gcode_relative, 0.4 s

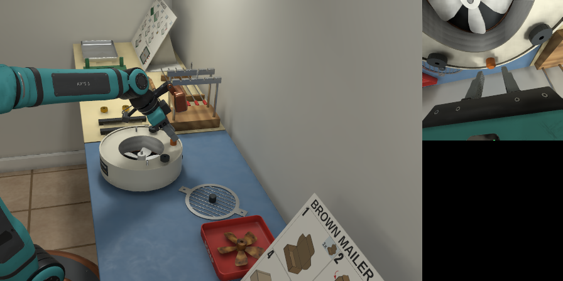R 412 357 126, 55 19 -82, -33 94 0, 39. Camera 504 -802 837, 2 85 -53, 100 2 8

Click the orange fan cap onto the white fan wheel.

G91 G1 X0.2 Y0.1 Z-17.3
